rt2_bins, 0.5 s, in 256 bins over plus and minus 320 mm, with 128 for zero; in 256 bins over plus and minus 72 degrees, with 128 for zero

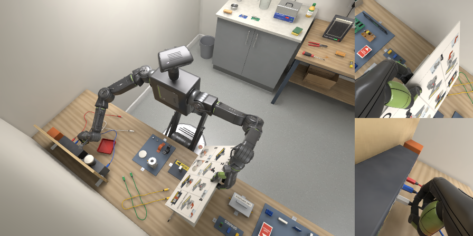R 610 -444 58, 25 -24 -94, 1 -97 25, 0, tips 17 43 105, 19 52 107, 7 44 64, -10 42 57, -22 41 51. L 411 502 405, 22 -66 -72, -49 -71 50, 0, tips 22 -46 121, 23 -59 124, 6 -52 122, -10 -43 56, -22 -42 51. Base. Camera 680 542 1364, -41 -34 -85, -57 82 -5

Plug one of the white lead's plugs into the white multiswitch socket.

0 124 129 132 128 128 128 213 127 116 132 126 140 132 128 128 131 128 128 130 128 128 130 129 128 128 128 128 128 255 128 128 128 128 128 128 128 128 128 128 128 128 128 128 128 128 128 128
